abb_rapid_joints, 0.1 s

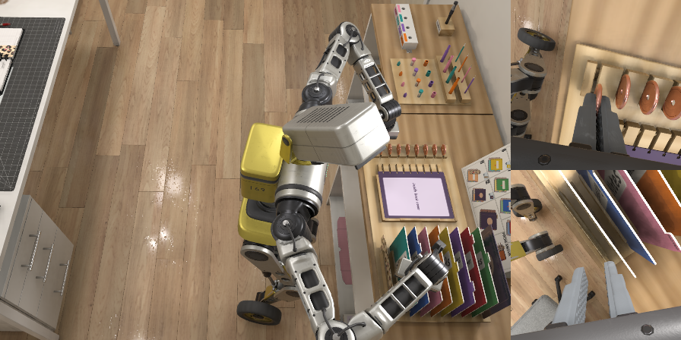R joints 110 64 -101 116 -74 81 -28, 394 -224 1046, 4 21 -98, 98 -19 0, 20. L joints 98 84 -124 130 -107 70 151, 290 327 872, 0 0 -100, 98 21 0, 3. Torso joints 435. Base. Camera 46 -708 2310, -10 50 -86, 98 21 1
T_ROB_R: MoveAbsJ [109.5,63.7,-100.9,115.9,-73.8,81.5,-27.7], vmax, fine, tool0;
T_ROB_R: g_MoveTo 20.1;
T_ROB_L: MoveAbsJ [98.3,84.0,-124.1,130.0,-106.7,69.7,151.1], vmax, fine, tool0;
T_ROB_L: g_MoveTo 3.1;
Set_torso [434.9];
Set_base [0.0,0.0,0.0];

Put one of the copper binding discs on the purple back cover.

T_ROB_R: MoveAbsJ [109.8,63.7,-100.7,115.8,-73.6,81.8,-27.6], vmax, fine, tool0;
T_ROB_L: MoveAbsJ [96.2,73.6,-119.8,127.1,-103.5,70.0,157.7], vmax, fine, tool0;
T_ROB_L: g_MoveTo 0.0;
Set_torso [432.6];
